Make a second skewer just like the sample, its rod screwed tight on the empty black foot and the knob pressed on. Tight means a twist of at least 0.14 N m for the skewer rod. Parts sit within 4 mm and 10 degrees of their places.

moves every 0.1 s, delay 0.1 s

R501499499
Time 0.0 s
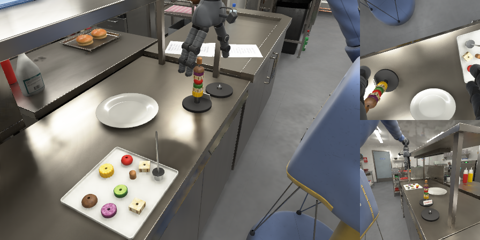C536 R522585446499600500426500433152t500408677i515590678m485590678e611506511

B499502500
B497509500
B494518500
B491526500
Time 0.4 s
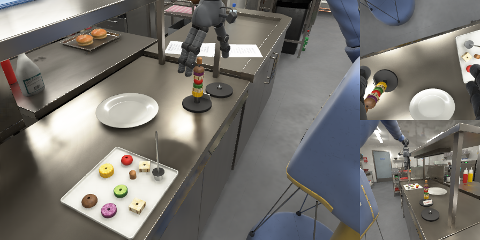C536 R520585443499600500426499433152t500408677i515590678m485590678e609506508

B488534500
B485542501
B483548501
B481554500
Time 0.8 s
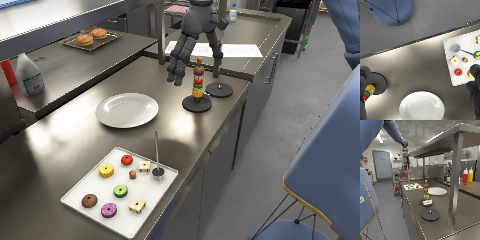C536 R511585426499600500426500433152t500408677i515590678m485590678e600506491

B479559500
B477563501
B477565501
B477566501
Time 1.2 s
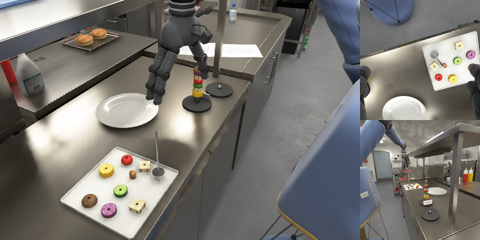C536 R498585401499600500426500433152t500408677i515590678m485590678e587506467

B477566501
B477565500
B478562500
B479558501
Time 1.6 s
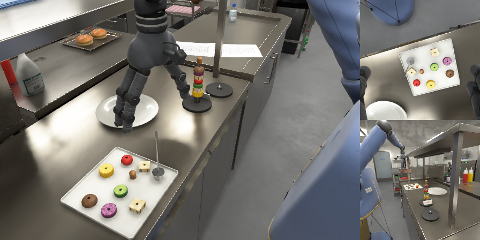C536 R482585372500600500426500433152t500408677i515590678m485590678e573506441

B481554501
B483548500
B485541500
B488533500
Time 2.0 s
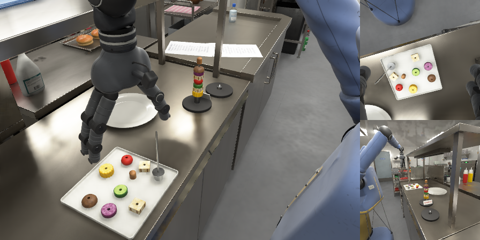C536 R472585353500600500426500433152t500408677i515590678m485590678e562506421

B492524500
B495516500
hold
hold
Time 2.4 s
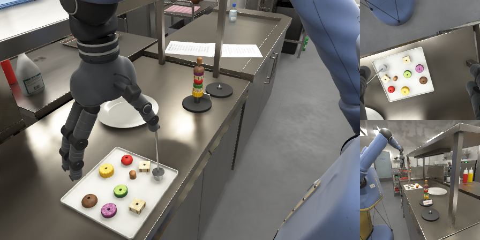C536 R469585348500600500426500433152t500408677i515590678m485590678e559506415

hold
hold
hold
hold
